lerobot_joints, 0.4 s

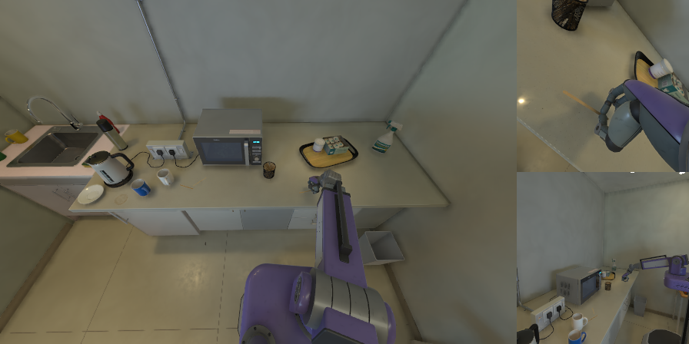R joints 14 72 26 14 -49 -34, 588 -93 35, -17 -7 -98, 96 21 -18, 0, tips 17 39 104, 21 51 102, 6 33 74, -8 29 68, -16 31 60. Torso joints 697. Base. Camera 31 176 879, 62 5 -78, 8 -100 0
{"j1.pos": 14.2, "j2.pos": 72.4, "j3.pos": 26.2, "j4.pos": 14.0, "j5.pos": -48.6, "j6.pos": -34.4, "grip.pos": 0, "thumb_x.pos": 17.3, "thumb_y.pos": 39.0, "thumb_z.pos": 103.8, "index_x.pos": 21.0, "index_y.pos": 51.4, "index_z.pos": 101.6, "middle_x.pos": 6.4, "middle_y.pos": 32.6, "middle_z.pos": 74.0, "ring_x.pos": -7.8, "ring_y.pos": 28.7, "ring_z.pos": 68.1, "little_x.pos": -16.4, "little_y.pos": 31.1, "little_z.pos": 59.9, "t1.pos": 697.2, "forward.pos": 0.0, "left.pos": 0.0, "turn_left.pos": 0.0}

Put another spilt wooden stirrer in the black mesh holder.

{"j1.pos": 4.8, "j2.pos": 75.9, "j3.pos": 18.1, "j4.pos": -0.1, "j5.pos": -41.1, "j6.pos": -27.2, "grip.pos": 0, "thumb_x.pos": 17.5, "thumb_y.pos": 43.0, "thumb_z.pos": 101.3, "index_x.pos": 20.6, "index_y.pos": 49.7, "index_z.pos": 100.5, "middle_x.pos": 6.4, "middle_y.pos": 32.6, "middle_z.pos": 73.8, "ring_x.pos": -8.0, "ring_y.pos": 28.6, "ring_z.pos": 66.1, "little_x.pos": -15.8, "little_y.pos": 30.9, "little_z.pos": 61.4, "t1.pos": 697.2, "forward.pos": 0.1, "left.pos": -0.2, "turn_left.pos": 0.0}
